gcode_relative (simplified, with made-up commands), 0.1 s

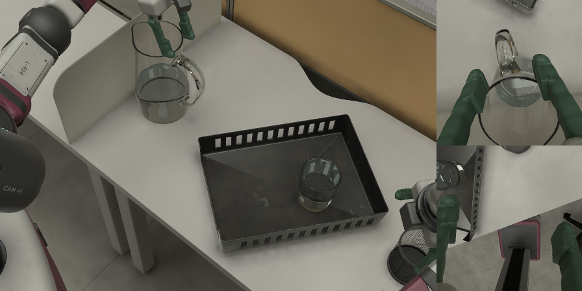R 610 -141 330, 15 18 -97, -34 -91 -22, 100. L 495 445 258, 14 -29 -95, -90 -43 0, 50. Camera 152 -334 1106, 28 49 -82, 88 -48 2

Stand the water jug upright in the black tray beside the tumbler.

T2 G91 G1 X2.7 Y-3.8 Z-10.9
